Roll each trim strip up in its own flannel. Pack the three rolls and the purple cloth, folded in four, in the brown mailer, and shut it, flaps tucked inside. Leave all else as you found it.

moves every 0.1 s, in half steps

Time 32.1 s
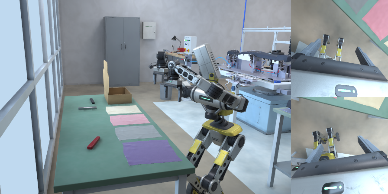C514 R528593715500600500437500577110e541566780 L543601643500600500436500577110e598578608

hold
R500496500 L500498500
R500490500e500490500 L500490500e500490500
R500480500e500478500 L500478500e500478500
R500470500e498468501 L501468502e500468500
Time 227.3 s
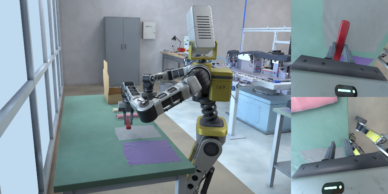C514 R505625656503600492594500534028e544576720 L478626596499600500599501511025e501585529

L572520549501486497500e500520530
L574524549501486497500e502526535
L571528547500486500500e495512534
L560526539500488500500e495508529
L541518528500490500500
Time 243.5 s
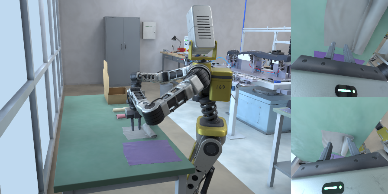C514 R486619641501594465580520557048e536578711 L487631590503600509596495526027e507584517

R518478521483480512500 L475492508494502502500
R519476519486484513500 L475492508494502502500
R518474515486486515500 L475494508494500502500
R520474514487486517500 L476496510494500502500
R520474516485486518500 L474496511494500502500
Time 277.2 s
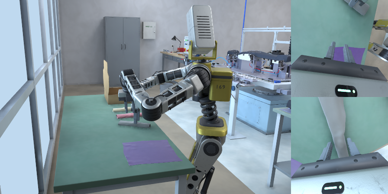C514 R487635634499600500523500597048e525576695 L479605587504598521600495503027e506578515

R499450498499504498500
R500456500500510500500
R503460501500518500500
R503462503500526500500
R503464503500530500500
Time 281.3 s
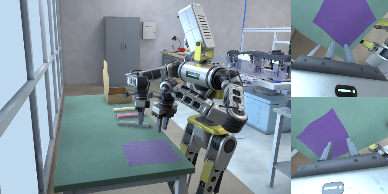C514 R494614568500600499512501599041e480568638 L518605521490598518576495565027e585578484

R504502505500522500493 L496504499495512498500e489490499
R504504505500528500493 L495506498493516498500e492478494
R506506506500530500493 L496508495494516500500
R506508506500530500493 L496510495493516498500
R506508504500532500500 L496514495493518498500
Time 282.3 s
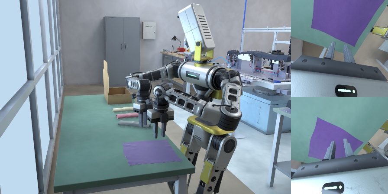C514 R497619571500600500562500578027e480572640 L516613520498600508592499539027e580576485

R506516506500530500500 L494524496494518500500
R506518506500530500500 L495526498494518500500
R504518505500530500500 L495526498493516498500
R504518505500530500500 L497528497493516498500
R504522505500532500500 L495528498494514500500
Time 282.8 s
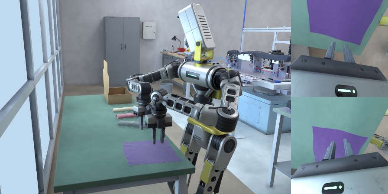C514 R499624572500600500582500557027e481576642 L514620519500600502597500524027e578578486

R506526504500532500500 L496530499496510499500
R506530504500530500500 L496536499
R504532505500530500500 L496542499498502501500
R504536505500530500500 L496546499
R503536503500530500500 L496548501500500500500
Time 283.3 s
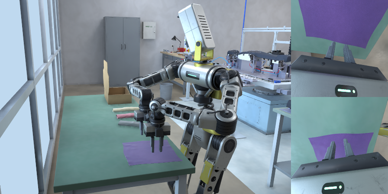C514 R500632573500600500595500531027e483581643 L513631519500600500598500520027e578582488

R503532503500524500500 L496542501
R503522501500516500500 L498530501
R503512501500508500500 L498514501
hold
R500500500 L500502500
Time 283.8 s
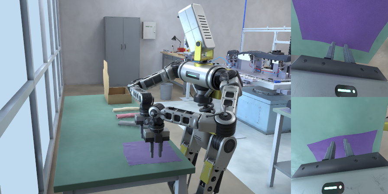C514 R501637574500600500598500521027e484584644 L512636519500600500598500521027e578584489

hold
hold
R500506500 L500506500
R501514497 L499512498
R501520497500502500500 L500520500
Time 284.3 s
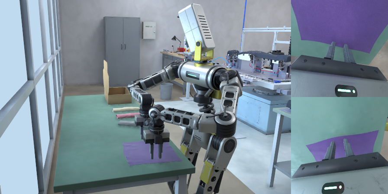C514 R501638573500600500598500521027e484584644 L512638518500600500598500521027e578585489

R501520497 L500522500
R502518499498500501500 L500518500
R502514499 L500514500
R500510500 L500510500
hold
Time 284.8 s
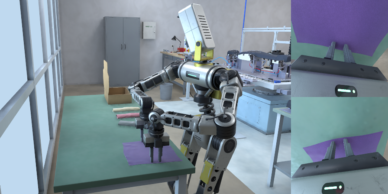C514 R501642573500600499598500520027e485586644 L512642519500600500598500520027e578587490

hold
hold
R500504500 L500504500
R500508500
R500512500 L500506500
R500516500 L500508500
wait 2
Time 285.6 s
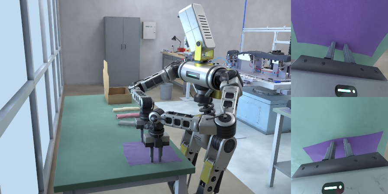C514 R501642573500600499598500521027e485586644 L512642519500600500598500521027e578587490

R500514500 L500510500
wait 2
R500514500500500500493 L500508500500500500493
hold
R500512500 L500508500502500499493
R498512501500500500493
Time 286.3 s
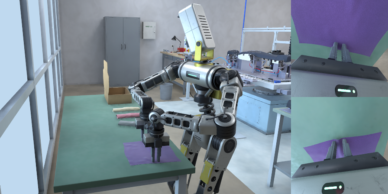C514 R501642573500600499598500521020e485586644 L512642519500600500598500521014e578587490

L499508498500500500495
R499512503500500500495
L500510500500500500497
R499512503502502499497
L500510500502500499497
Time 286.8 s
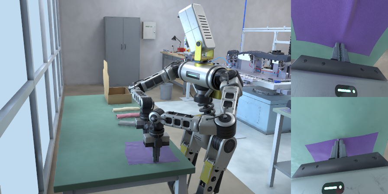C514 R501642573500600499598500520002e485586644 L512642519499600500598501521004e578587490

R499512503500500500497
hold
hold
R499512503502500499504
hold
hold
hold
R499514503
hold
R499512503
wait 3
L497502499
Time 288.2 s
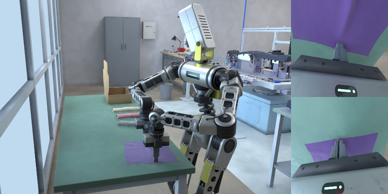C514 R501642573500600499598500520002e485586644 L512642519500600500598500521000e578587490

L496500499499500498500
L493498498
L494494500
L494494500
hold
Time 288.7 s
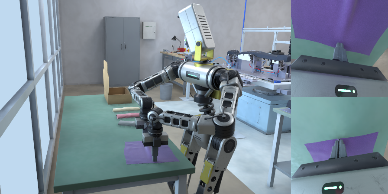C514 R501642573500600499598500520002e485586644 L511641519500600500598500521000e577586490

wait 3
R500500500
hold
hold
R500502500
hold
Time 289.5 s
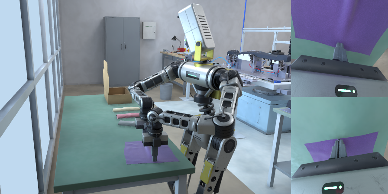C514 R501642573500600500598500520002e485586644 L511641519500600500598500521000e577586490

L500500500500500500533
L496498499
L487496498
L487496500
L494498500
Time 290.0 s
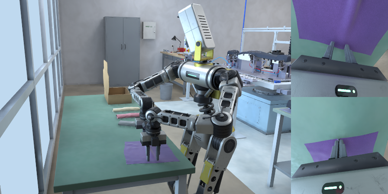C514 R501642573500600500598500520002e485586644 L509641518500600500598500520033e575586491

hold
hold
L501504502501502497500
L501508504501504497500
L501510504500504500500
L503510503500504500500
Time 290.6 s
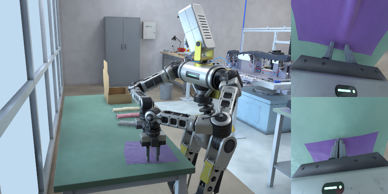C514 R501642573500600500598500520002e485586644 L509642519501600500598499518033e575587491

L503506501
L500504500500502500500
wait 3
L500504500
L500506500
L501508502
hold
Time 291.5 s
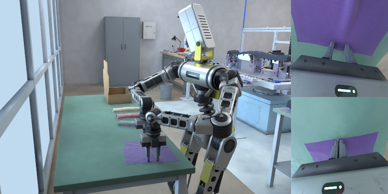C514 R501642573500600500598500520002e485586644 L509642519501600500599499517033e575587491

hold
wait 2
L500508500501500497493
hold
hold
L503508501501500497493
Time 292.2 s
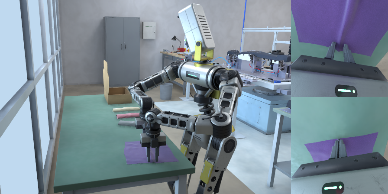C514 R501642573500600500598500520002e485586644 L509642519501600500599499517019e575587491

hold
L503508501499500498493
hold
L504508501502500499496
hold
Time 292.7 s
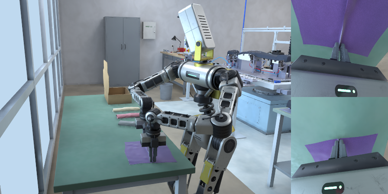C514 R501642573500600500598500520002e485586644 L509642519500600500599500517007e575587491

L502510499501500497497
hold
hold
L502508499
L502508499500500500497
hold
